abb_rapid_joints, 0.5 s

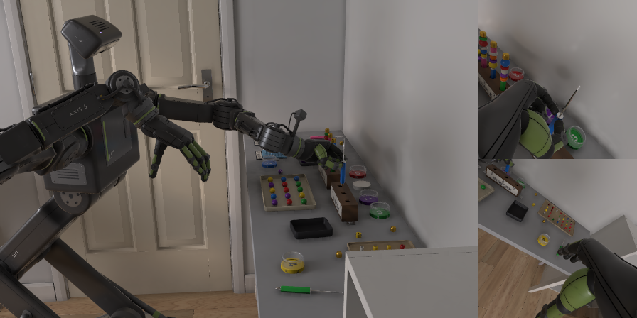R joints 144 76 -111 125 94 -80 41, 391 -289 243, 0 0 -100, 99 16 0, 96, tips 15 -12 123, 21 106 124, 4 106 125, -13 107 122, -28 104 102. L joints 81 15 -84 69 16 -81 154, 733 104 131, 81 -23 -53, -28 -96 -1, 3, tips 18 -33 107, 18 -58 108, 6 -44 66, -10 -42 59, -21 -40 53. Torso joints 312. Base. Camera 794 -1315 660, -24 91 -34, 97 24 -4
T_ROB_R: MoveAbsJ [143.6,76.1,-111.3,125.4,93.9,-79.7,40.6], vmax, fine, tool0;
T_ROB_R: g_MoveTo 96.0;
T_ROB_R: Set_thumb [15.0,-12.0,123.1];
T_ROB_R: Set_index [21.1,105.7,124.2];
T_ROB_R: Set_middle [3.9,106.3,125.3];
T_ROB_R: Set_ring [-12.5,106.7,121.6];
T_ROB_R: Set_little [-28.2,104.4,102.2];
T_ROB_L: MoveAbsJ [81.2,14.5,-84.3,69.4,15.8,-81.0,154.4], vmax, fine, tool0;
T_ROB_L: g_MoveTo 2.8;
T_ROB_L: Set_thumb [17.9,-33.4,106.6];
T_ROB_L: Set_index [18.3,-57.9,108.2];
T_ROB_L: Set_middle [6.3,-44.5,66.1];
T_ROB_L: Set_ring [-9.7,-41.6,58.7];
T_ROB_L: Set_little [-21.4,-40.5,53.3];
Set_torso [311.7];
Set_base [0.0,0.0,0.0];

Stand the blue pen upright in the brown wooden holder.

T_ROB_R: MoveAbsJ [143.7,76.1,-111.3,125.4,94.0,-79.8,40.6], vmax, fine, tool0;
T_ROB_L: MoveAbsJ [80.1,13.4,-86.9,66.6,14.9,-78.4,157.2], vmax, fine, tool0;
T_ROB_L: g_MoveTo 0.0;
T_ROB_L: Set_thumb [18.2,-38.4,104.2];
T_ROB_L: Set_index [18.9,-53.8,105.6];
T_ROB_L: Set_middle [6.3,-44.5,63.1];
T_ROB_L: Set_ring [-10.3,-43.0,56.3];
T_ROB_L: Set_little [-21.5,-41.7,51.1];
Set_base [0.1,0.1,0.0];
